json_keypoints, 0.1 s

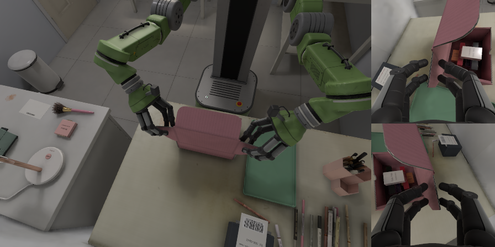R 757 -115 177, 36 62 -70, 93 -25 25, 21, tips 18 -17 147, 18 19 146, -18 18 146, -18 -18 146. L 746 143 177, 40 -60 -69, -92 -29 -27, 19, tips 18 18 147, 18 -18 147, -18 -18 146, -18 18 147. Base. Camera 962 62 691, -41 -21 -89, -31 95 -8
{"right": {"points": [714.3, -189.0, 261.7, 738.0, -109.9, 172.3, 775.9, -120.0, 182.6], "thumb": [18.4, -17.3, 146.6], "index": [18.4, 19.2, 146.2], "middle": [-18.4, 18.5, 146.4], "ring": [-18.4, -17.9, 146.5]}, "left": {"points": [698.0, 216.0, 260.3, 727.5, 137.7, 172.1, 763.7, 149.3, 182.7], "thumb": [18.4, 17.5, 146.7], "index": [18.4, -17.9, 146.7], "middle": [-18.4, -18.4, 146.5], "ring": [-18.4, 17.9, 146.8]}, "base": [0.0, 0.0, 0.000]}

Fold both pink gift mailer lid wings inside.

{"right": {"points": [714.6, -189.0, 261.6, 741.8, -110.9, 173.1, 772.5, -119.1, 181.4], "thumb": [18.4, -12.4, 146.6], "index": [18.4, 15.3, 146.2], "middle": [-18.4, 14.5, 146.4], "ring": [-18.4, -13.0, 146.5]}, "left": {"points": [698.0, 216.0, 260.4, 731.3, 138.9, 173.2, 759.7, 148.0, 181.6], "thumb": [18.4, 12.6, 146.7], "index": [18.4, -13.0, 146.7], "middle": [-18.4, -13.5, 146.5], "ring": [-18.4, 13.0, 146.7]}, "base": [-0.1, 0.0, 0.000]}
